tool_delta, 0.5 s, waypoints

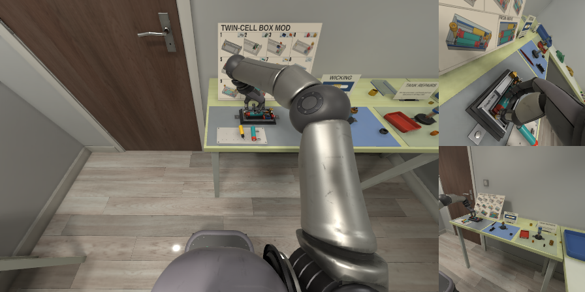R 135 414 478, -9 100 1, 100 9 -1, 21, tips 12 23 104, 20 57 105, 5 56 105, -8 34 55. Base. Camera 456, 0 82 58, 100 0 0

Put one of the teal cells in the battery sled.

R500501515500500499504t501497501i500500501m501501500r500500500 B500500500
